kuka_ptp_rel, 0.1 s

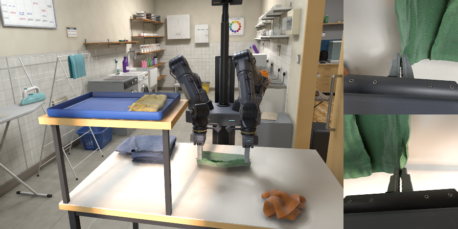R joints -6 66 8 71 -39 49 -54, 591 -75 868, 7 0 -100, 100 1 7, 4. L joints -26 69 -40 74 24 44 -98, 593 142 870, 7 0 -100, -100 -1 -7, 3. Torso joints 589. Base. Camera 1798 93 1415, -94 -23 -27, -23 97 -3

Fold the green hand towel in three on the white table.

R: PTP_REL {A1 -0.81, A2 -2.09, A3 -0.74, A4 3.52, A5 -0.85, A6 -2.24, A7 1.93}
R: GRIP(4.7)
L: PTP_REL {A1 -1.40, A2 -1.73, A3 -0.22, A4 3.02, A5 -0.27, A6 -2.11, A7 -0.06}
L: GRIP(4.2)
